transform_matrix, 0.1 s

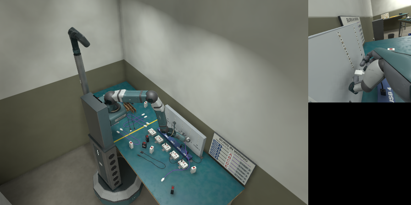R 466 -518 129, 81 -18 -56, -22 -98 0, 23, tips 19 20 107, 17 71 108, 6 44 77. Base. Camera -642 -1221 1617, 53 55 -65, 72 -69 1
matrix: 0.550 -0.219 0.806 0.466 -0.119 -0.976 -0.184 -0.518 0.827 0.005 -0.563 0.129; gripper: 0.023; thumb: 0.019 0.020 0.107; index: 0.017 0.071 0.108; middle: 0.006 0.044 0.077
base: 0.000 0.000 0.000

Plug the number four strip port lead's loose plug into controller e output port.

matrix: 0.548 -0.233 0.803 0.455 -0.127 -0.972 -0.195 -0.517 0.827 0.005 -0.562 0.138; gripper: 0.018; thumb: 0.017 0.023 0.107; index: 0.017 0.071 0.107; middle: 0.006 0.044 0.075
base: 0.000 0.000 -0.001
